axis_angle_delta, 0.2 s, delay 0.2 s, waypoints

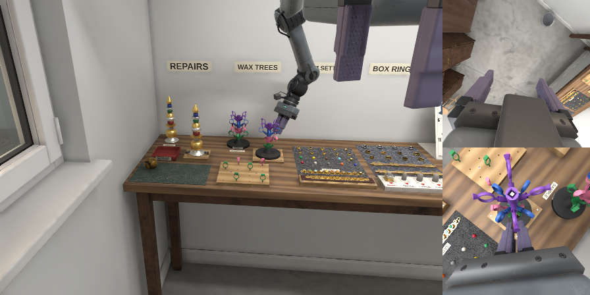R -81 -595 100, 46 14 -88, 44 -89 9, 11. L 292 448 562, 0 0 -100, 0 -100 0, 94. Base. Camera 514 715 628, -23 -89 -39, -97 25 -1

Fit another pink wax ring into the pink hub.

right position: 0.4 0.1 -0.3; gripper: 1.0
base: 0.0 0.0 0.0
